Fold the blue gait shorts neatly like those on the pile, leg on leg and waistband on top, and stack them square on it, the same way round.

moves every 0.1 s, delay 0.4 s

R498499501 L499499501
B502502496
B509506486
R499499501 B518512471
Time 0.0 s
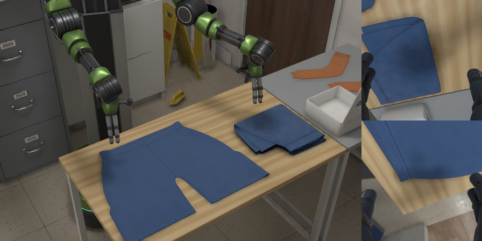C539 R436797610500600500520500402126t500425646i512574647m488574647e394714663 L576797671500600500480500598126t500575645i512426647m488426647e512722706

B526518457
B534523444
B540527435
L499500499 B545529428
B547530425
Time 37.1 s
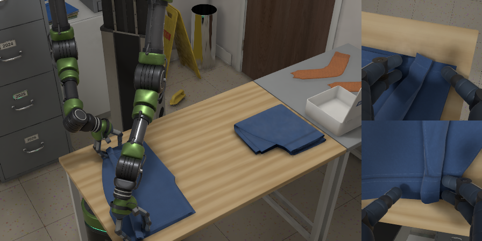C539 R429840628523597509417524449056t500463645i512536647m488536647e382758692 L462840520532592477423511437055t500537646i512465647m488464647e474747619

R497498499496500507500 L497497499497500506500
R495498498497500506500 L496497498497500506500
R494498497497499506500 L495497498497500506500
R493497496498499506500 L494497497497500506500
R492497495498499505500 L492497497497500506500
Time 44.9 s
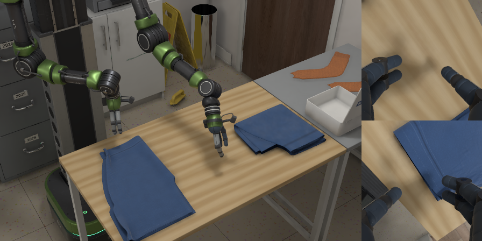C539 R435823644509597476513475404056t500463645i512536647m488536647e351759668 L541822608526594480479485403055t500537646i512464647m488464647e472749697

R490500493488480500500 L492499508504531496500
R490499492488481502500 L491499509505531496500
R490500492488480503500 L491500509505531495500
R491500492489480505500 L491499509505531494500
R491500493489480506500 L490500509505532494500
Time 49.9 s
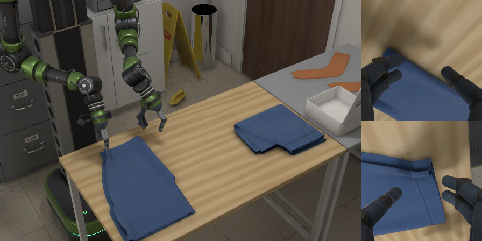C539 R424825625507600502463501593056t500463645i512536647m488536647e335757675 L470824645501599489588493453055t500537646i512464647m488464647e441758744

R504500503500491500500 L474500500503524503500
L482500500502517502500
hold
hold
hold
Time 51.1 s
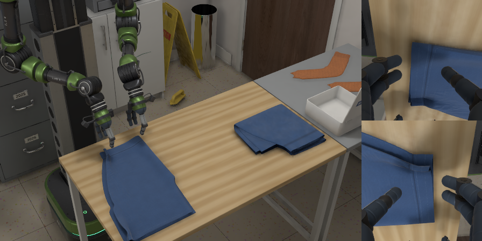C539 R426825626506600504446500584056t500463645i512536647m488536647e336757675 L456825646494600496555500416055t500537646i512464647m488464647e442757748

R499499501
Re499505501 Le500505500
Re498508501 Le500508501
R500499501e498512501 Le500512501
Re499514501 Le500514501
Re499517501 Le500517501
Re499520501 Le500520501
Re499522501 Le500522501
Re499524500 L499498500e500524500
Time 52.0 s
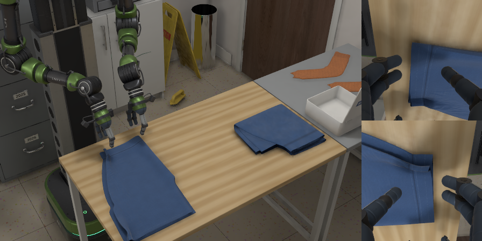C539 R426825626506600504446500584056t500463645i512536647m488536647e336759675 L456825646494600496555500416055t500537646i512464647m488464647e442759748

Re500525500 Le500526500
Re501527500 Le500527499
Re501528500 Le500528498
Re502528499 Le500528497
Re503528499 Le500528497
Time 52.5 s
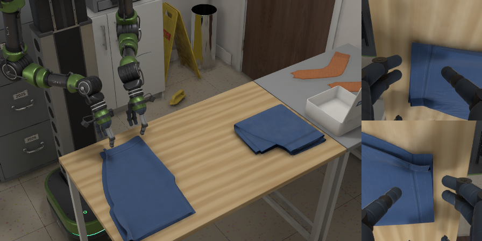C539 R426825627506600504446500584056t500463645i512536647m488536647e335768675 L456825646494600496555500416055t500537646i512464647m488464647e442767749

Re504528499 Le500528496
Re504528498 Le500528495
Re505528498 Le500528495
Re506528498 Le500528494
Re506528497 Le501528493
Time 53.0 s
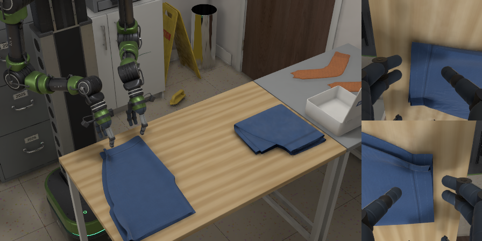C539 R426825627506600504446500584056t500463645i512536647m488536647e336779675 L456824646494600496555500416055t500537646i512464647m488464647e442778748

Re507528497 L500500501e501528492
Re507527497 Le501527492
Re507523497 Le501524492
Re506519497 Le501520493
Re505515498 L499500500e501516494
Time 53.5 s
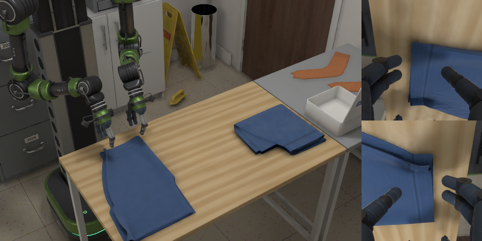C539 R426825626506600504446500584056t500463645i512536647m488536647e338790674 L456824646494600496555500416055t500537646i512464647m488464647e442790746

Le500512495
R499501501
hold
hold
hold
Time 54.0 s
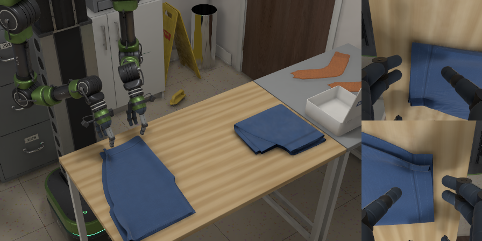C539 R426824626506600504446500584056t500463645i512536647m488536647e340800673 L456825646494600496555500416055t500537646i512464647m488464647e442799743

R500502501 L500502501
R500503501 L500504501
R500507501499500499500 L499507501499500499500
R499510502498500499500 L498510501
R499513503 L498513502498501498500
R499515503497500499500 L498516502498501498500
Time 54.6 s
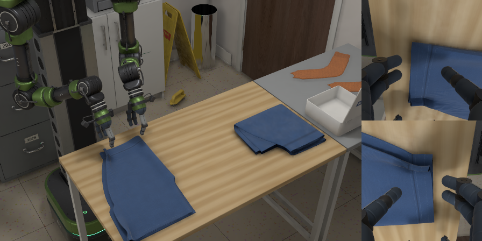C539 R426825627506600504446500584056t500463645i512536647m488536647e341801672 L456825646494600496555500416055t500537646i512464647m488464647e442801742

R500518503 L498518502498500498500
R500520503497500499500 L498520502498500498500
R500520503497500498500 L498520501497500498500
R500520503497500498500 L497520501497500498500
R500520503497500498500 L497519501498500498500
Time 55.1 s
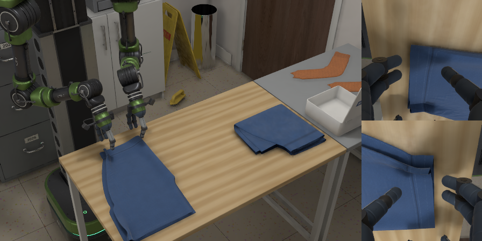C539 R426830627507600501446503584056t500463645i512536647m488536647e338801673 L456830646496600494554498416055t500537646i512464647m488464647e442801745

R500518503497500499500 L498518502498500498500
R500516503497500499500 L498516501498500498500
R500514503 L498514502498500498500
R499511502499500499500 L498511501
R500507501499500499500 L499508501499500499500
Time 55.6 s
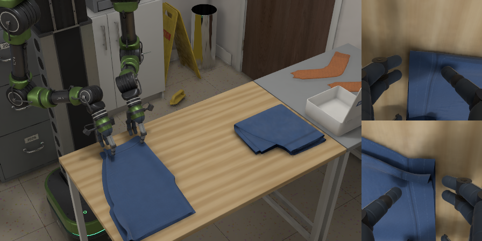C539 R427838628509600497446507584056t500463645i512536647m488536647e334800675 L455838646499600491554493416055t500537646i512464647m488464647e443800750

R500505501
R500504500
hold
Li500498501
Lt500500499m500499500
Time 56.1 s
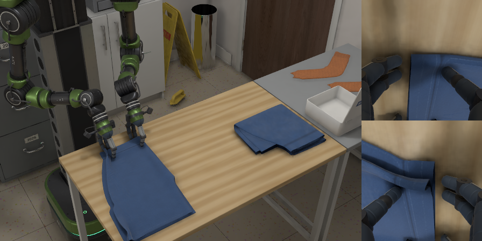C539 R427842629510599495446509583056t500463645i512535646m488536647e331800675 L454842647501599489554491416055t500537646i512465646m488464647e443799752

Ri500502502
R501504499501500500500t500505500i500496501m500495500 L501504499500500501500t500495500i500504501m500505500
R501503498502500501500 L501504498502500502500
R502503497503500501500i500496501m500495500 L502503497
R503503496t500505500i500496501m500495500 L503503496t500495500i500504501m500505500
R503503496500500500500t500505500m500495500 L503503496t500495500m500505500
